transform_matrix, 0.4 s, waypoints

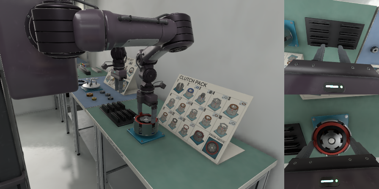R 460 1 99, 1 -1 -100, 0 -100 1, 104. L 440 260 162, 0 0 -100, -1 100 0, 38. Base. Camera -11 -661 495, 52 78 -33, 84 -54 3
right matrix: 1.000 0.003 0.009 0.460 0.003 -1.000 -0.011 0.001 0.009 0.011 -1.000 0.099; gripper: 0.104
left matrix: -1.000 -0.013 -0.001 0.440 -0.013 1.000 -0.005 0.260 0.002 -0.005 -1.000 0.162; gripper: 0.038
base: 0.000 0.000 0.000

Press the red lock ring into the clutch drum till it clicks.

right matrix: 1.000 0.000 0.001 0.460 0.000 -1.000 0.003 0.002 0.001 -0.003 -1.000 0.102; gripper: 0.095
left matrix: -1.000 -0.014 -0.002 0.442 -0.014 1.000 -0.005 0.261 0.002 -0.005 -1.000 0.162
